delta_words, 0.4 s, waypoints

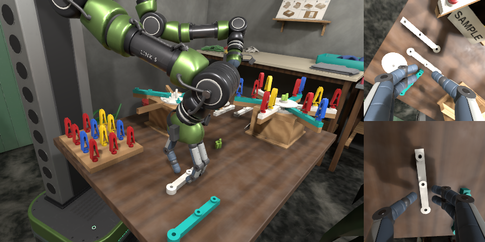R 23 338 441, 4 100 -3, 78 -6 -62, 28, tips 0 -23 145, 12 22 147, -12 22 147. L 214 260 914, 0 100 0, -18 0 -98, 27, tips 0 23 146, 12 -22 147, -12 -22 147. Base. Camera 354, 2 42 91, 100 -5 0

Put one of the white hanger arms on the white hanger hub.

R down 13 tipaway 0 close 1t500501500i500500500m500500500 L right 0 open 1t500500500i500500500m500500500 B500500500
